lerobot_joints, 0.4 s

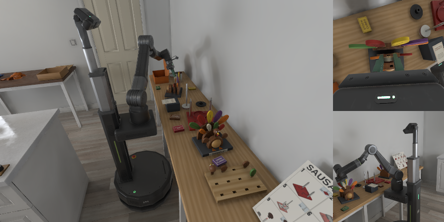R joints -65 49 63 -25 82 89, 442 453 178, 29 -36 -89, -34 -90 26, 27. Torso joints 455. Base. Camera 107 -1051 744, 13 84 -53, 98 -19 -5
{"j1.pos": -64.7, "j2.pos": 49.0, "j3.pos": 63.3, "j4.pos": -24.8, "j5.pos": 81.5, "j6.pos": 88.9, "grip.pos": 24, "t1.pos": 455.0, "forward.pos": 0.0, "left.pos": 0.0, "turn_left.pos": 0.0}

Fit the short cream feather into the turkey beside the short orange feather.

{"j1.pos": -64.5, "j2.pos": 49.7, "j3.pos": 62.7, "j4.pos": -24.9, "j5.pos": 81.1, "j6.pos": 88.7, "grip.pos": 0, "t1.pos": 455.0, "forward.pos": 0.0, "left.pos": 0.2, "turn_left.pos": 0.0}
